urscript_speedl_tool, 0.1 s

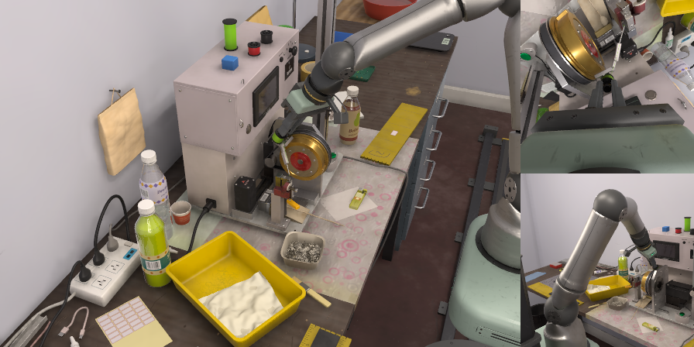R 51 692 1089, -47 86 21, -70 -22 -68, 14. Camera 923, -1 60 80, 100 2 0

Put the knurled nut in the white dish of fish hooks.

speedl(in_tool([0.001, -0.001, -0.040, 0.00, 0.00, 0.00]), a=5)
rq_move(255)
